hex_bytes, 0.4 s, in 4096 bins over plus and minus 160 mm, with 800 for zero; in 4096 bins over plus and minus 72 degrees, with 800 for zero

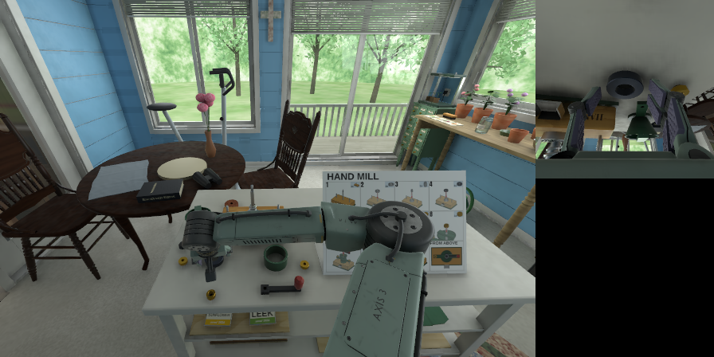R -166 524 442, -12 87 48, -97 0 -23, 74. Base. Camera 551, 0 50 87, 100 0 0

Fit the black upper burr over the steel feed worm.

800800800800800800B82800800800
